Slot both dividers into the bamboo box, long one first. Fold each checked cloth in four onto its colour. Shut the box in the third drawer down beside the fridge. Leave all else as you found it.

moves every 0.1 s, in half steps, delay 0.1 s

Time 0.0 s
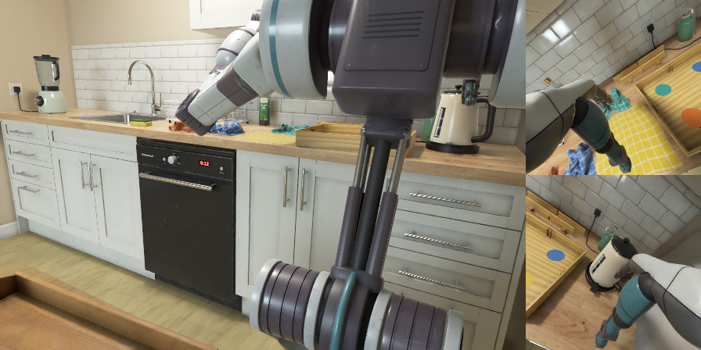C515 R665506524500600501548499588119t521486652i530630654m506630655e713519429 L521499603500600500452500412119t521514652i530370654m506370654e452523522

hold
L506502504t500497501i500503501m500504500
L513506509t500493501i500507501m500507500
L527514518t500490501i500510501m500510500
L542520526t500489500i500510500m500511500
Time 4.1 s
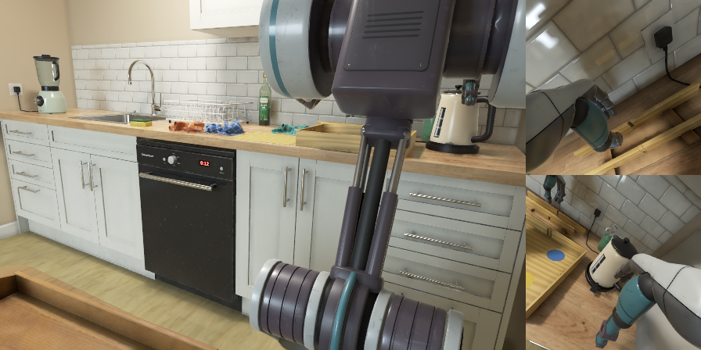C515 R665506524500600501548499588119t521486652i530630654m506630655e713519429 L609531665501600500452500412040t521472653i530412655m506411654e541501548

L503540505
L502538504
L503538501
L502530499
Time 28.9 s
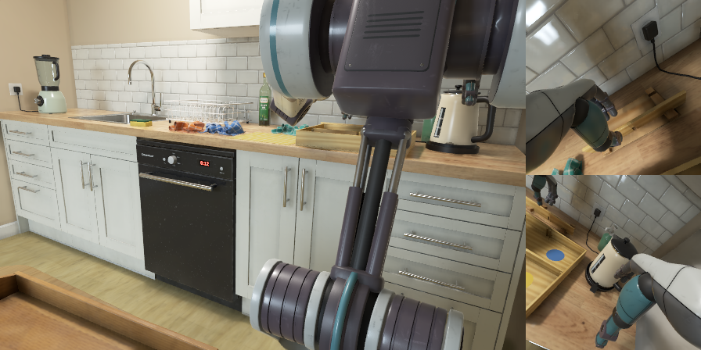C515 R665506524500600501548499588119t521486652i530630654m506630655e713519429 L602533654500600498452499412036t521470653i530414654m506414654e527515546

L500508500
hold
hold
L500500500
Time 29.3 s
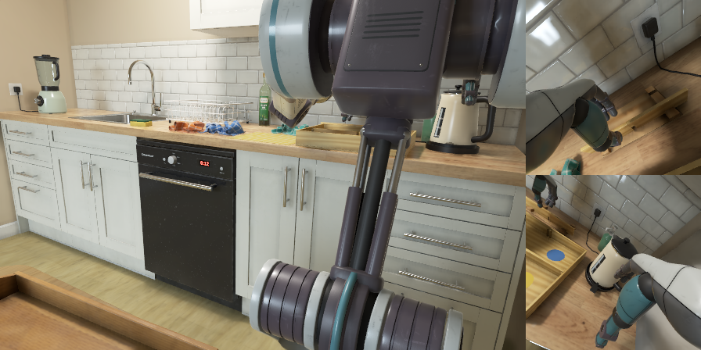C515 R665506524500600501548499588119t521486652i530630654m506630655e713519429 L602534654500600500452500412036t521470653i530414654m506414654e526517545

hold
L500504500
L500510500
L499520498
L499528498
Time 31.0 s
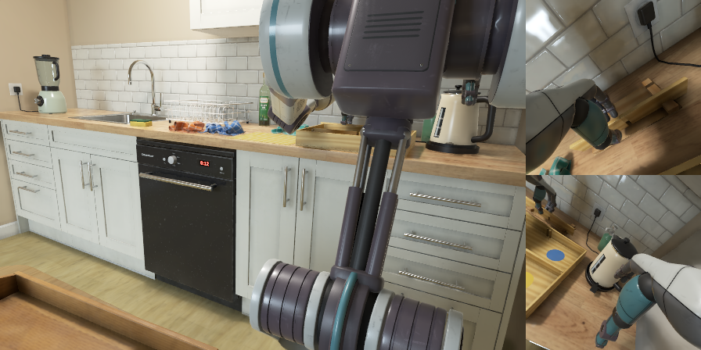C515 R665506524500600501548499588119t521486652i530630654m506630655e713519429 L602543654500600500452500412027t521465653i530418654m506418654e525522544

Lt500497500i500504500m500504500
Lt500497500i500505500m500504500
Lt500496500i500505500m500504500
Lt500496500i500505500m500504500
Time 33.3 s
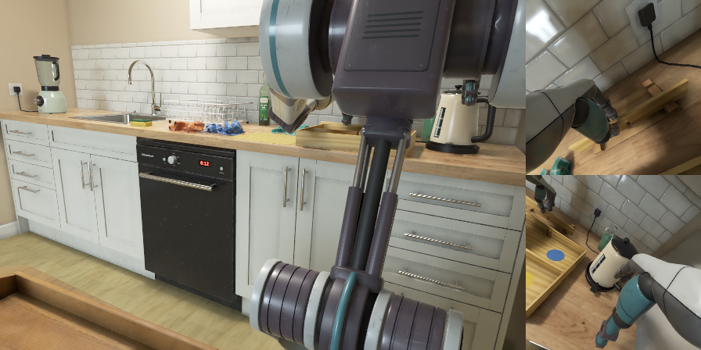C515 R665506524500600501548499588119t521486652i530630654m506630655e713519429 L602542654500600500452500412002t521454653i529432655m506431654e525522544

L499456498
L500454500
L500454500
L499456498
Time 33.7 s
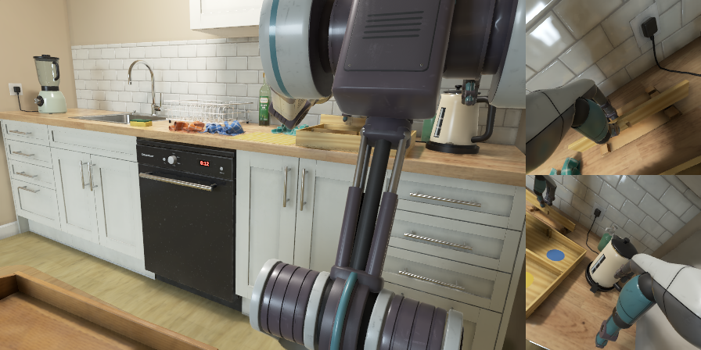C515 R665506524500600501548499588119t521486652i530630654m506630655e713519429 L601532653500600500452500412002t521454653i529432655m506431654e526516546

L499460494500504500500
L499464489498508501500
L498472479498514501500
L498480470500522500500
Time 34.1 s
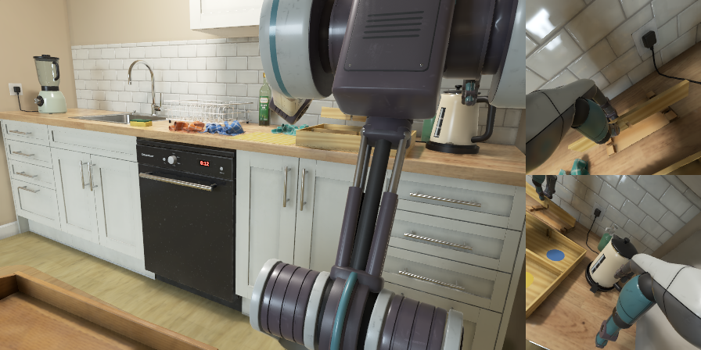C515 R665506524500600501548499588119t521486652i530630654m506630655e713519429 L601525652500600500449500414002t521454653i529432655m506431654e526514546

L496490462500526500500i500521491
L495494455499530498500e469516496
L496500453497534499500e469514496
L495500451497534499500
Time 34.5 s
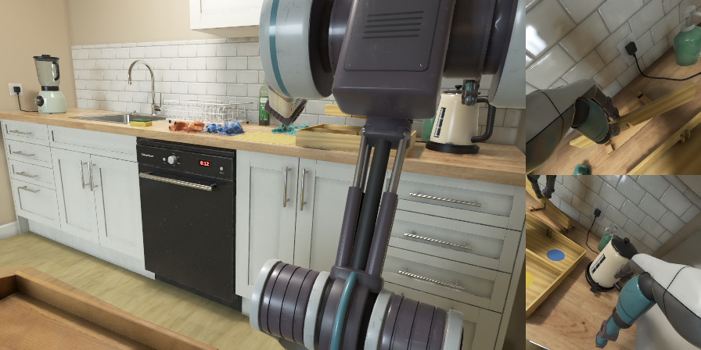C515 R665506524500600501548499588119t521486652i530630654m506630655e713519429 L600521643500600501432501427002t521455653i535434655m506430654e519517546

L495500451497534499500t504473489i493517492m501510495
L495500451497534499500
L495498451496534500500
L495500451496534502500t508473490
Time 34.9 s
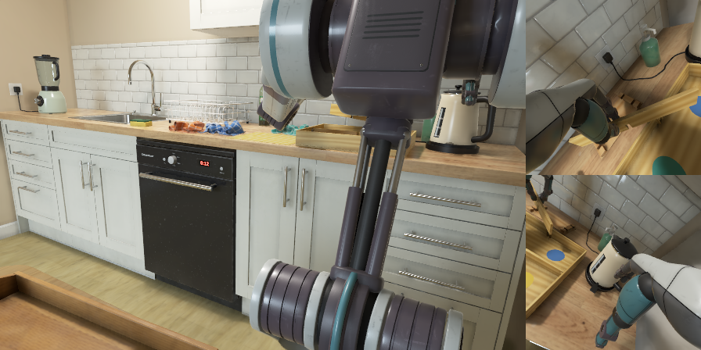C515 R665506524500600501548499588119t521486652i530630654m506630655e713519429 L600521634500600501417501444002t519454653i529434655m506430654e515520545

L496500453498534501500
L498500452497534499500
L499502453497534499500
L499504453497534499500t510473490i501519492m500509496
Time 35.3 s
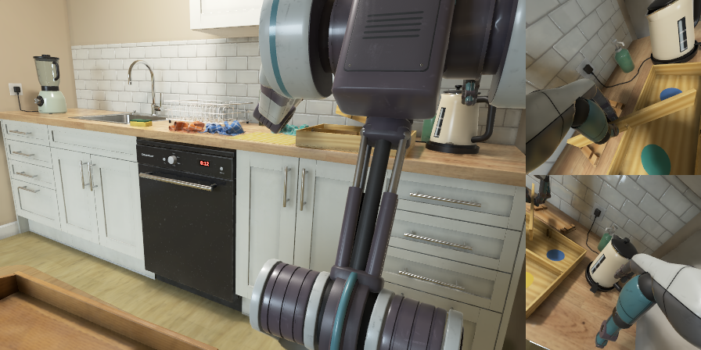C515 R665506524500600501548499588119t521486652i530630654m506630655e713519429 L599521623500600501406500466002t518454653i528433654m507430654e512522543

L500502455496534500500
L501502454496534502500
L502504456498534501500
L502504456497534499500
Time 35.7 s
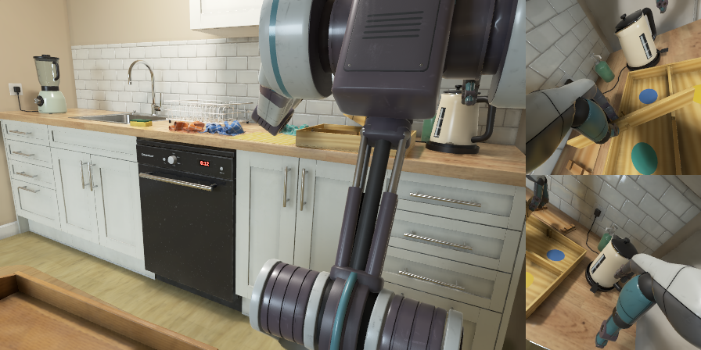C515 R665506524500600501548499588119t521486652i530630654m506630655e713519429 L599521613500600501400500491002t519454653i530433655m506430654e511524543

L502504456497534499500
L504504455498534501500
L504506455496534502500e495492503
L502506456496534502500e481480507
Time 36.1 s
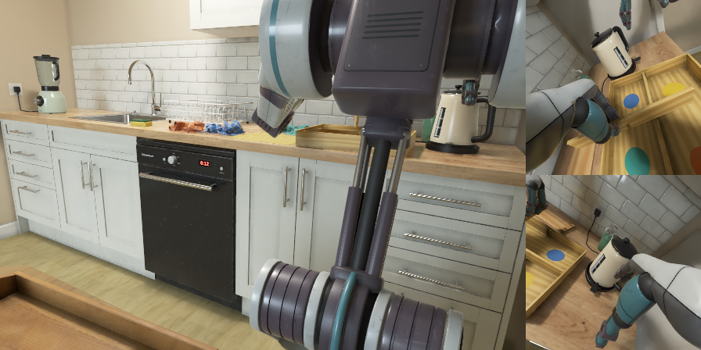C515 R665506524500600501548499588119t521486652i530630654m506630655e713519429 L599522604500600501401500516002t519454653i530433655m506430654e512526542

L501504457498534501500e477478507
L501504459497534499500t510473490i499520491e480480506
L501508463497526499500e488490504
L501514470498518501500e487494500
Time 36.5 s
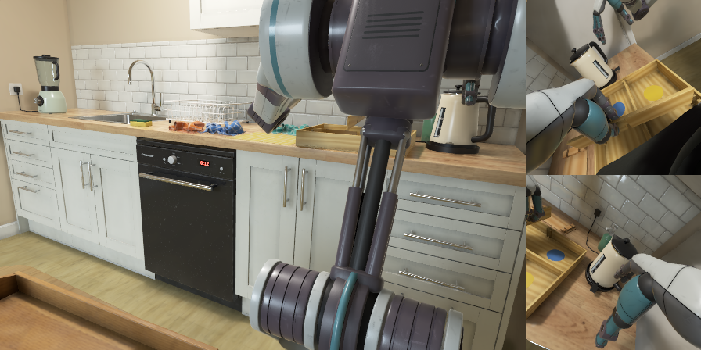C515 R665506524500600501548499588119t521486652i530630654m506630655e713519429 L600523594500600501409500541002t519454653i529433655m506431654e507521544

L502520479e482496500
L503518487t510472489m500506497e481496498
L502518490497500499500e487502497
L502510495
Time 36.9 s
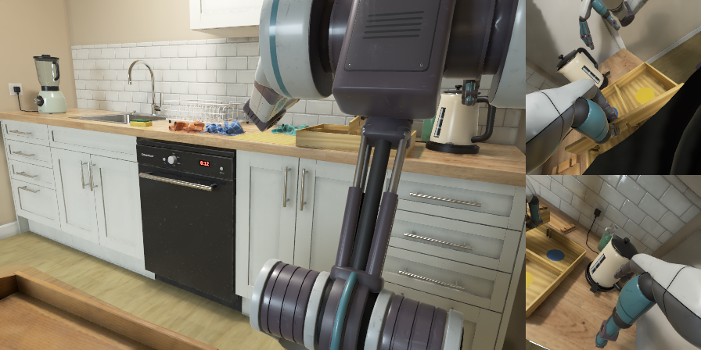C515 R665506524500600501548500588119t521486652i530630654m506630655e713519429 L601527589499600501412499548002t521455653i526433655m506432653e504521543

hold
hold
hold
L499498498498500501500
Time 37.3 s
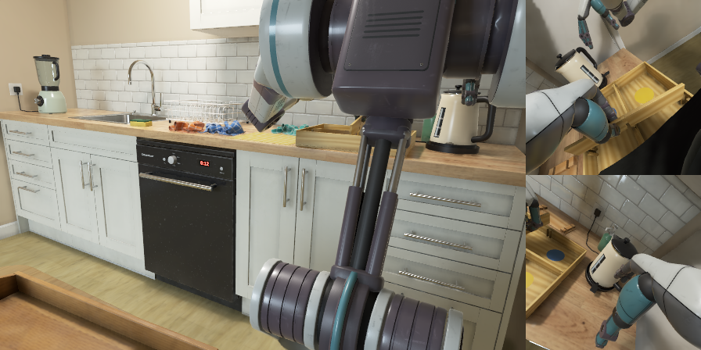C515 R665506524500600501548499588119t521486652i530630654m506630655e713519429 L601528589500600500412500548002t521455653i526433655m506432653e503521543

L499498498498502501500
L500500500496502500500
L500500500492502502500t507472489i503521490m500505498
L499500498490504503500
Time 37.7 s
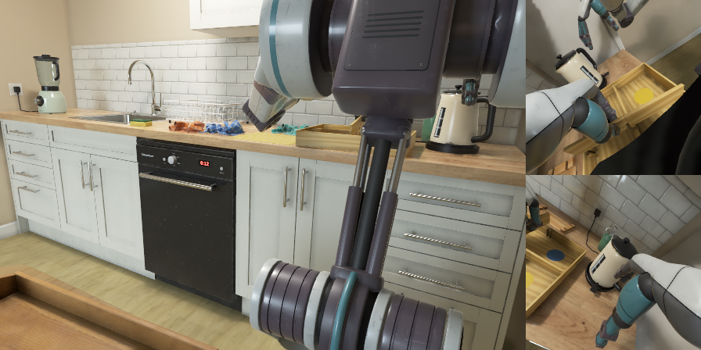C515 R665506524500600501548499588119t521486652i530630654m506630655e713519429 L601528588500600498413501549002t522455653i526433655m506433653e504521543

L499500498492504502500
L499500498492502502500t503472489i492518492e505492504
L497498499492502502500
L497498499495502503500e496482506
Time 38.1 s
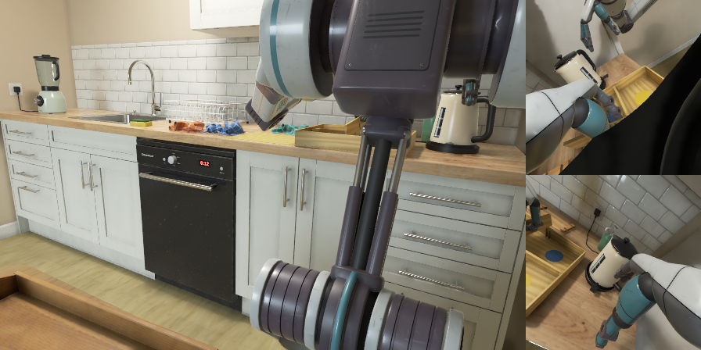C515 R665506524500600501548499588119t521486652i530630654m506630655e713519429 L601528588499600492414503550002t525456654i537435654m506432653e506520544

L500498500496502502500i497520491e492480506
Le495488503
hold
hold
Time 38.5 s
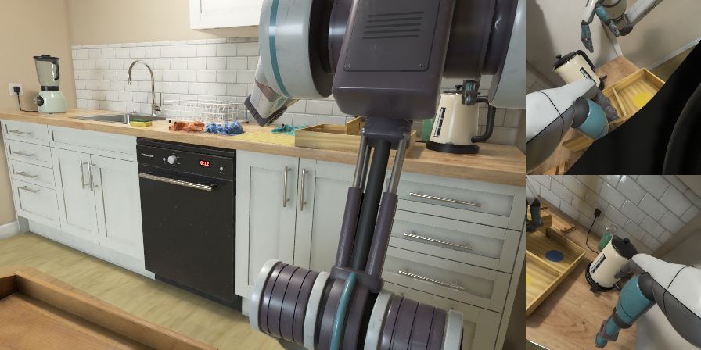C515 R665506524500600501548499588119t521486652i530630654m506630655e713519429 L601528588497599489414503551002t522455653i530433655m506432654e505517545

hold
L500498500
L501496502
L502492504
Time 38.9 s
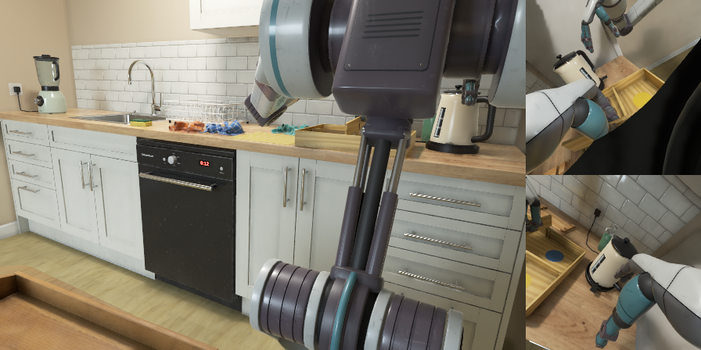C515 R665506524500600501548499588119t521486652i530630654m506630655e713519429 L601528588497599489414504551002t522455653i530433655m506432654e505517545

L501488502
L501484502
L500484500
L500484500
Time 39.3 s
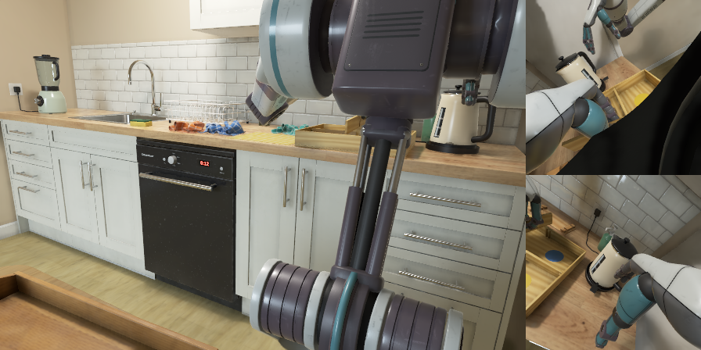C515 R665506524500600501548499588119t521486652i530630654m506630655e713519429 L601525588497599489414504551002t522455653i530433655m506432654e506515546

L500486500
L500488500
hold
L500496500
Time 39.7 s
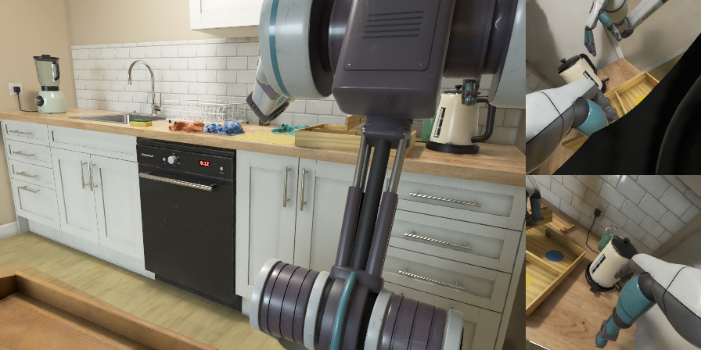C515 R665506524500600501548499588119t521486652i530630654m506630655e713519429 L601522588497599489414504551002t522455653i530433655m506432654e507514546

hold
hold
hold
L500502500498500501500
L499502498496498502500
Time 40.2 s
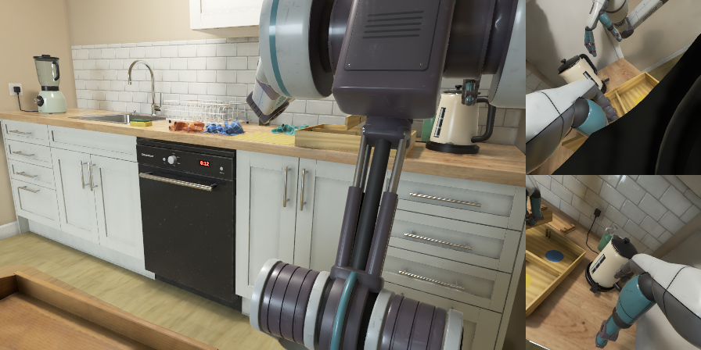C515 R665506524500600501548499588119t521486652i530630654m506630655e713519429 L601522588497599489414504551002t522455653i530433655m506432654e507514546

L499504498495498503500
L499506498495496503500
L498508496493496504500i499521490
L498508496493496504500
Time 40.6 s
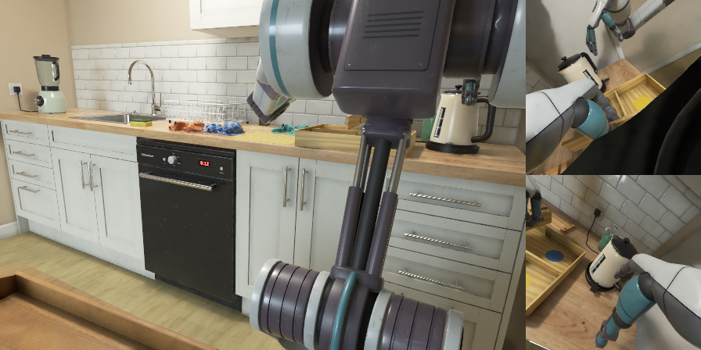C515 R665506524500600501548499588119t521486652i530630654m506630655e713519429 L601523588496599485413504549002t522455653i530433655m506432654e507514546

L499510498493496504500
L499512498
L499514498
L500514500
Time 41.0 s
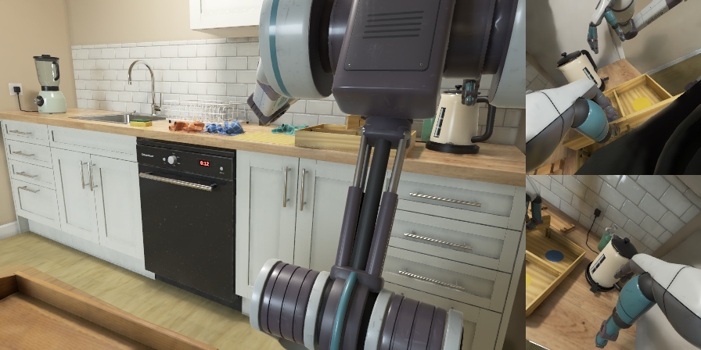C515 R665506524500600501548499588119t521486652i530630654m506630655e713519429 L600526587494598481412504547002t522455653i531434654m506432654e507516546

L500512500
L500508500498500501500
hold
hold
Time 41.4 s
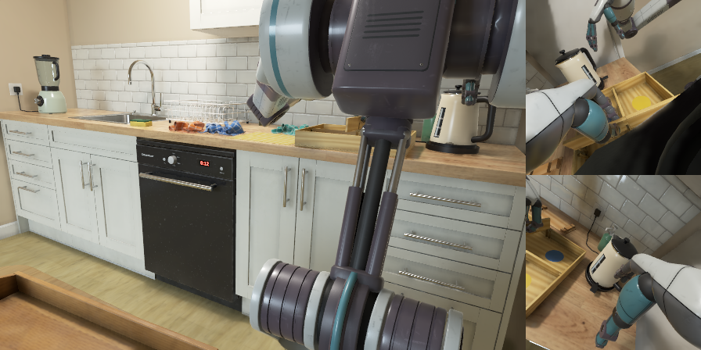C515 R665506524500600501548499588119t521486652i530630654m506630655e713519429 L600528587494598480412504547002t522455653i531434654m506432654e507517545

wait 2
L500500500502498499500
L500502500502496499500
L498502501501496502500
L498502501
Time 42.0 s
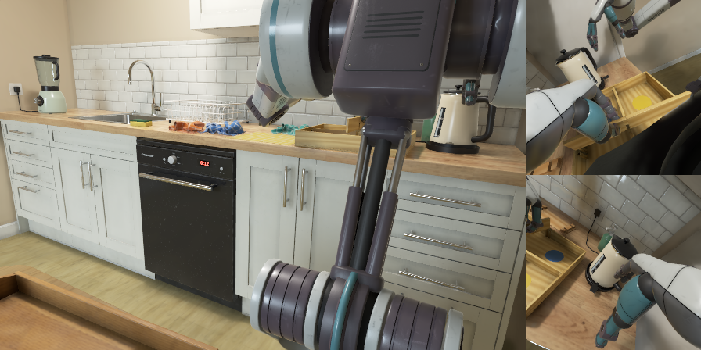C515 R665506524500600501548499588119t521486652i530630654m506630655e713519429 L600528587494598481411504546002t522455653i531434654m506432654e507517545

L500504500500498500500
L500508500
L498506501
L500504500
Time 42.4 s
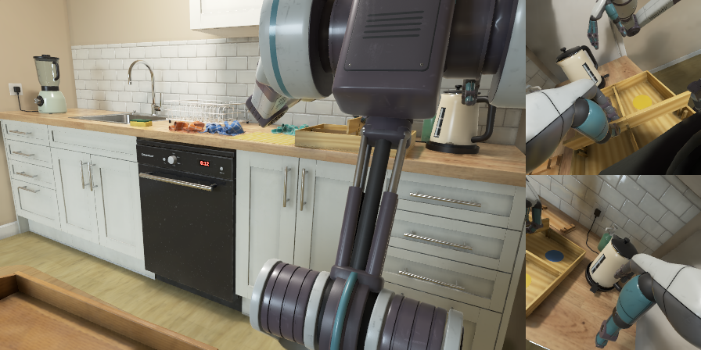C515 R665506524500600501548499588119t521486652i530630654m506630655e713519429 L600529587494598481411503545002t522455653i531434654m506432654e506518545

L500504500
hold
hold
hold
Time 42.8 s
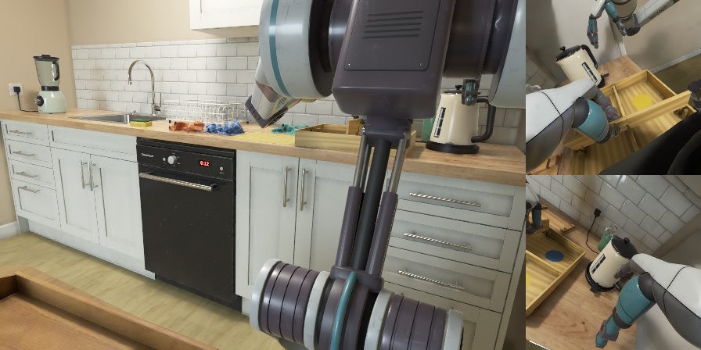C515 R665506524500600501548499588119t521486652i530630654m506630655e713519429 L600530587494598481411503545002t522455653i531434654m506432654e506518545

L500498500501500502500
L501498502
L501498502503498501500
L501500502503498501500
L500502500
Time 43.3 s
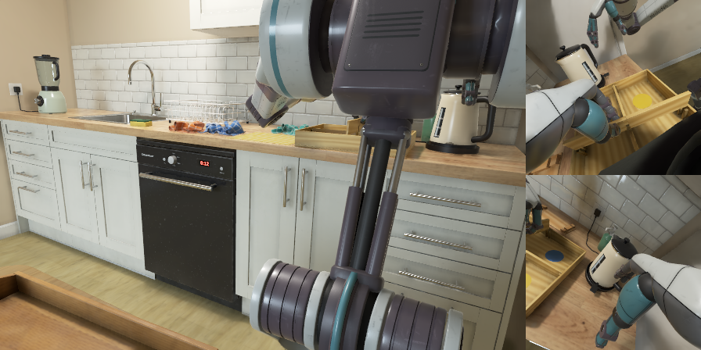C515 R665506524500600501548499588119t521486652i530630654m506630655e713519429 L600530588493598482410502544002t522455653i531434654m506432654e506518545

L500504500
L500506500
L500506500
L500506500
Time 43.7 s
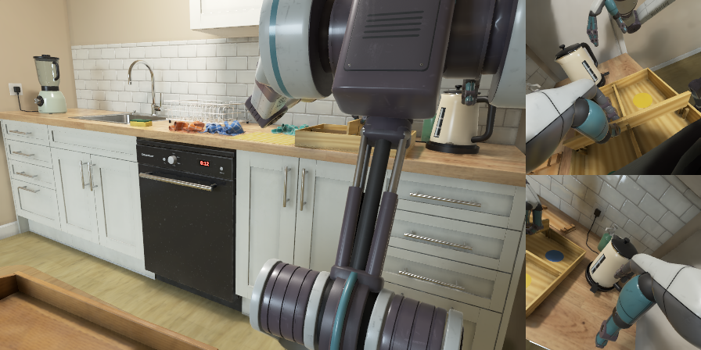C515 R665506524500600501548499588119t521486652i530630654m506630655e713519429 L600531588493598482410502544002t522455653i531434654m506432654e506518545

L500506500
L500506500
L501506502
L501506502
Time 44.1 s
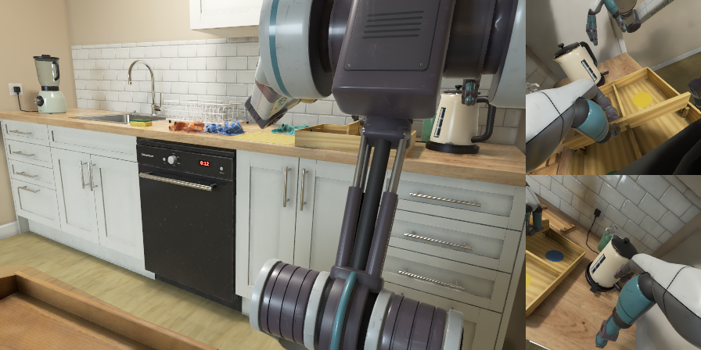C515 R665506524500600501548499588119t521486652i530630654m506630655e713519429 L600532587493598483410502544002t522455653i531434654m506432654e505519544

hold
hold
Li498522490m501505498
hold
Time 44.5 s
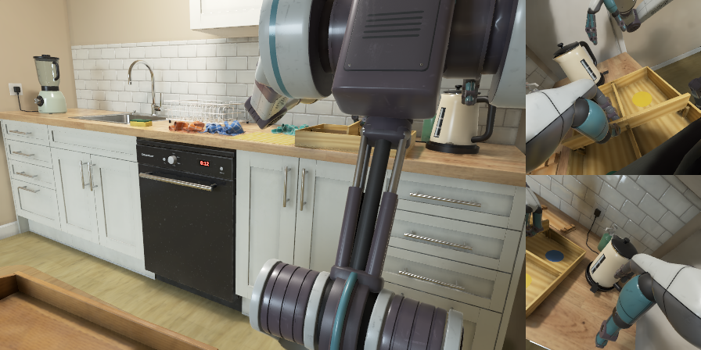C515 R665506524500600501548499588119t521486652i530630654m506630655e713519429 L600533587493598483410502544002t522455653i531434654m506432654e505519544

hold
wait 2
L501498502
hold
L501498502t504472489i503521490m500505498
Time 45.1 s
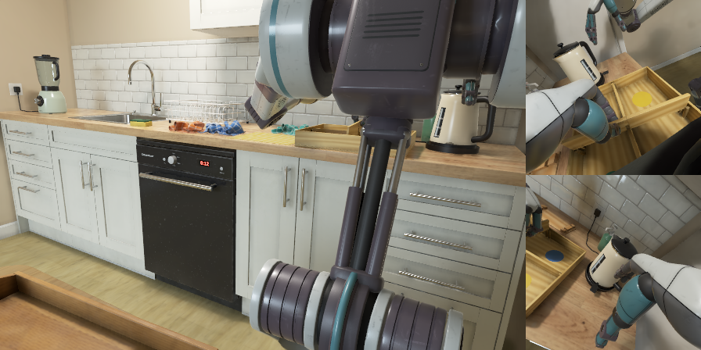C515 R665506524500600501548499588119t521486652i530630654m506630655e713519429 L600532587493598483410502544002t522455653i526434654m506432654e505519544

L503498501
hold
L503500501500502500500
hold
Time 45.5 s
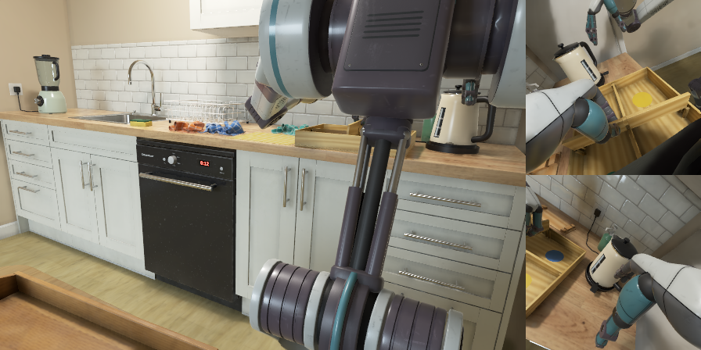C515 R665506524500600501548499588119t521486652i530630654m506630655e713519429 L600532587493598483410502544002t522455653i525434654m506432654e506519544

hold
Lt504473490i504522490
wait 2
L500500500
L499500498t502473489
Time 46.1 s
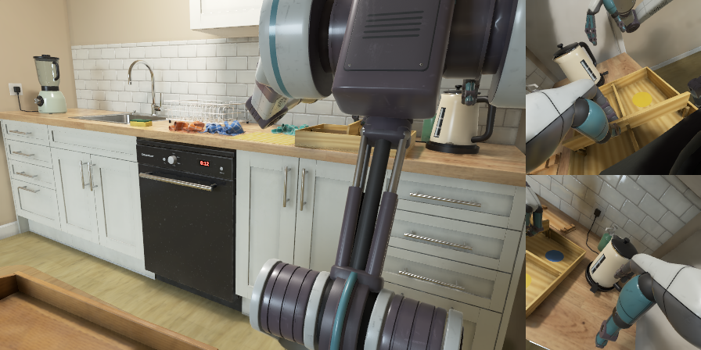C515 R665506524500600501548499588119t521486652i530630654m506630655e713519429 L600532587493598483411502545002t523455653i527434654m506432654e506519544

hold
L499498498
L499498498
L499498498
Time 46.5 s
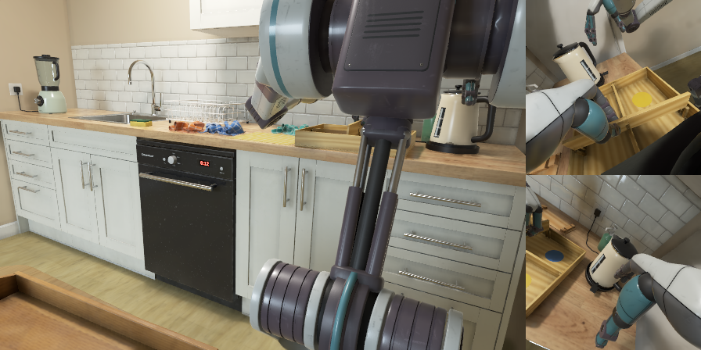C515 R665506524500600501548499588119t521486652i530630654m506630655e713519429 L600532587493598483411502545002t522455653i527434654m506432654e506519544

L499498498
L501498497502500499500
hold
Lt501473490
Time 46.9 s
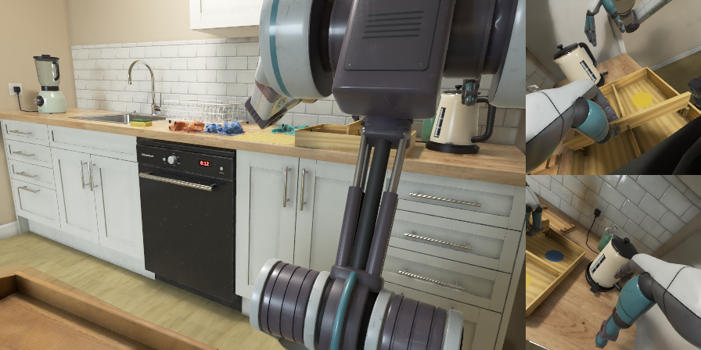C515 R665506524500600501548499588119t521486652i530630654m506630655e713519429 L600532587494598484411502545002t522455653i527434654m506432654e505519544

hold
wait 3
L500502500498500501500
L500506500
L500506500498500501500
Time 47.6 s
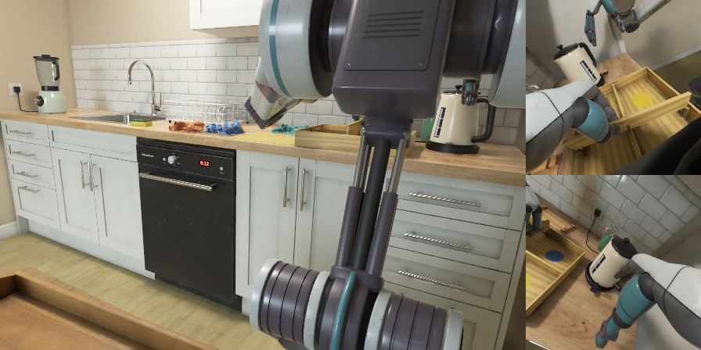C515 R665506524500600501548499588119t521486652i530630654m506630655e713519429 L600532587493598483411502545002t522455653i527434654m506432654e505519544

L499506498
L499506498498500501500
hold
L500504500
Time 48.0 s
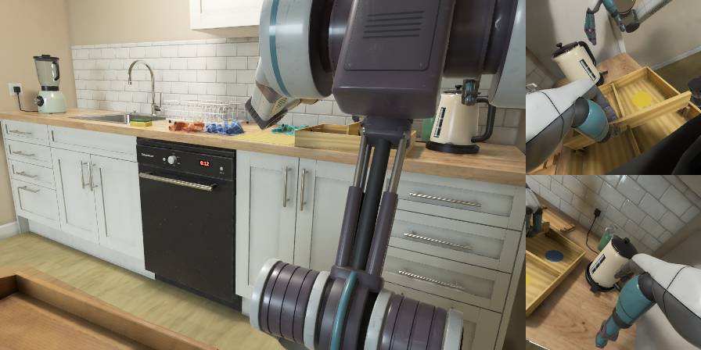C515 R665506524500600501548499588119t521486652i530630654m506630655e713519429 L601533587493598482411502545002t522455653i527434654m506432654e506519544

hold
Lt500473490
L499500498
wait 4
L499502498
L500504500502500499500
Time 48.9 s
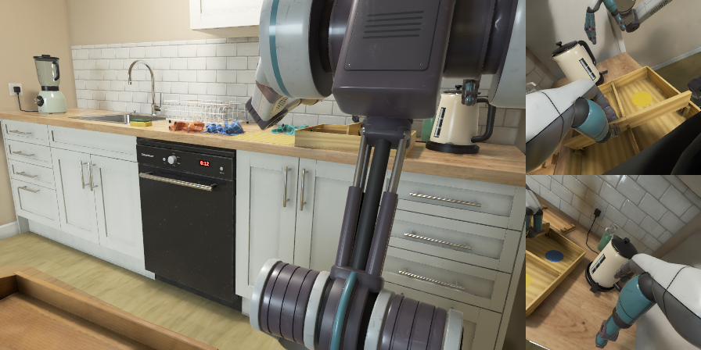C515 R665506524500600501548499588119t521486652i530630654m506630655e713519429 L601534587493598482410502545002t522455653i527434654m506431654e506520544

L498508501
L498508501
L500508500
L500510500
